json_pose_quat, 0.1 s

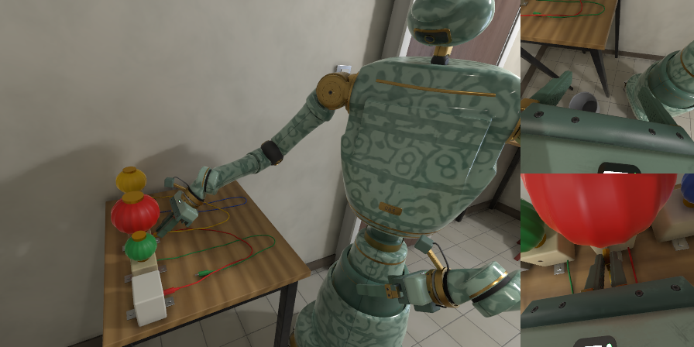R 503 -552 46, 62 -37 -69, -51 -86 0, 11. L 368 36 95, -19 -74 -64, -86 44 -25, 110. Base. Camera 901 33 584, -76 -47 -45, -55 83 6
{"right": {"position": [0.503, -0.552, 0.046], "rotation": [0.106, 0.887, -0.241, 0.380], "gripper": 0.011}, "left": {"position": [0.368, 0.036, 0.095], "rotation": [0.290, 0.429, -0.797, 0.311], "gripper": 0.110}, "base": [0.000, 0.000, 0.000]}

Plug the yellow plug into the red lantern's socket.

{"right": {"position": [0.509, -0.556, 0.047], "rotation": [0.107, 0.885, -0.241, 0.383], "gripper": 0.000}, "left": {"position": [0.369, 0.036, 0.095]}}
